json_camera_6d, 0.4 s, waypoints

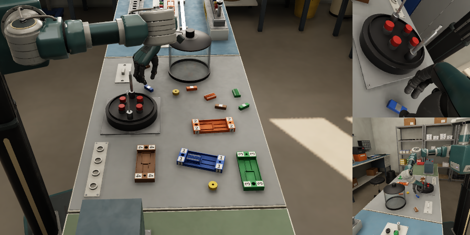R -107 -147 1381, 0 76 64, -74 44 -52, 27, tips 15 26 124, 23 68 125, 6 68 125, -10 40 66, -22 39 60. Base. Camera 832, 0 -76 -65
{"arm": {"position": [-0.107, -0.147, 1.381], "rotation": [0.676, 0.474, -0.564, -0.737, 0.437, -0.516], "gripper": 0.027, "thumb": [0.015, 0.026, 0.124], "index": [0.023, 0.068, 0.125], "middle": [0.006, 0.068, 0.125], "ring": [-0.010, 0.040, 0.066], "little": [-0.022, 0.039, 0.060]}, "base": [0.000, 0.000, 0.000]}

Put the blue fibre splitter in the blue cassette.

{"arm": {"position": [-0.107, -0.142, 1.387], "rotation": [0.691, 0.464, -0.553, -0.722, 0.448, -0.527], "gripper": 0.027, "thumb": [0.015, 0.026, 0.124], "index": [0.023, 0.069, 0.125], "middle": [0.006, 0.068, 0.125], "ring": [-0.010, 0.040, 0.066], "little": [-0.021, 0.039, 0.060]}, "base": [0.000, 0.000, 0.000]}
